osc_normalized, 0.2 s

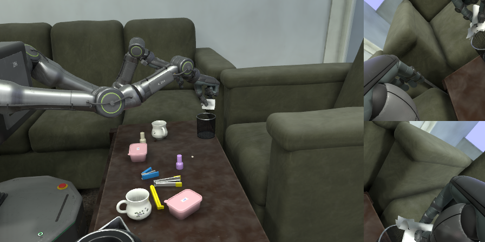R 876 159 638, 18 12 -98, 82 53 21, 0, tips 18 46 147, 20 64 148, 8 54 75, -12 51 67, -26 50 61. L 708 333 667, 8 17 -98, -99 -13 -11, 114, tips 18 13 147, 25 -124 148, 5 -125 149, -15 -125 145, -33 -123 122. Camera 639 -1121 1064, 9 93 -37, 99 -10 -3

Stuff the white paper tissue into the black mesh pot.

[-0.001, 0.005, -0.007, 0.000, 0.000, 0.000, 0.99, 0.000, 0.000, 0.000, 0.000, 0.000, 0.000, 0.000, 0.000, 0.000, 0.000, 0.000, 0.000, 0.000, 0.000, 0.000, 0.000, 0.000, 0.000, 0.000, 0.000, 0.000, -1.00, 0.000, 0.000, 0.000, 0.000, 0.000, 0.000, 0.000, 0.000, 0.000, 0.000, 0.000, 0.000, 0.000, 0.000, 0.000]
